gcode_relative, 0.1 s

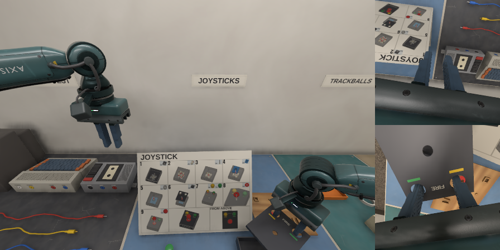R 352 -295 150, -1 0 -100, 86 51 -1, 48. L 442 203 380, 0 1 -100, 9 100 1, 21. Base. Camera 119 0 627, 86 0 -51, 0 -100 0

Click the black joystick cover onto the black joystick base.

T1 G91 G1 X-3.1 Y13.7 Z-3.9 A0.1 B0.0 C10.9 S42.1
